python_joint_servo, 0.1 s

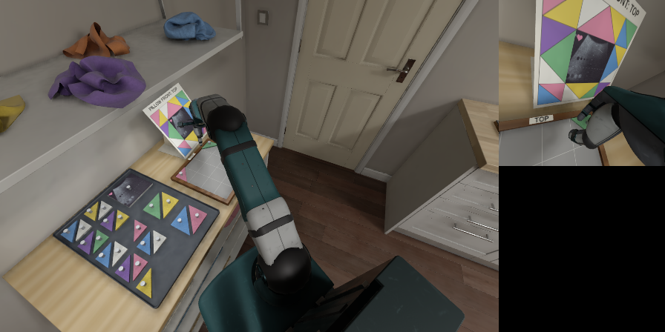R joints 9 56 64 37 9, 751 -84 96, -20 12 -97, 94 -27 -23, 11, tips 15 29 124, 15 65 125, 7 44 74. Torso joints 641. Base. Camera 4 129 769, 54 -37 -76, -56 -83 0
arm.servo_j([0.150, 0.973, 1.111, 0.638, 0.155])
arm.gripper.move(0.011)
arm.move_thumb(0.015, 0.029, 0.124)
arm.move_index(0.015, 0.065, 0.125)
arm.move_middle(0.007, 0.044, 0.074)
torso.move(0.641)
base.move(0.000, 0.000, 0.000)

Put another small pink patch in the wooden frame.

arm.servo_j([0.077, 0.847, 1.358, 0.509, 0.228])
arm.move_thumb(0.015, 0.028, 0.124)
arm.move_index(0.015, 0.066, 0.125)
